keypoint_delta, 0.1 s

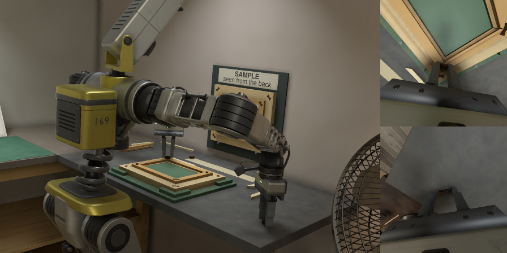R 241 458 1133, 0 100 0, -16 0 99, 42. L -56 417 1610, 2 100 -6, -100 2 2, 19. Base. Camera 1339, 1 19 98, 100 -7 0

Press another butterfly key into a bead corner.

R500502500500501501500500501 L500504500519500500481500500 B500500500
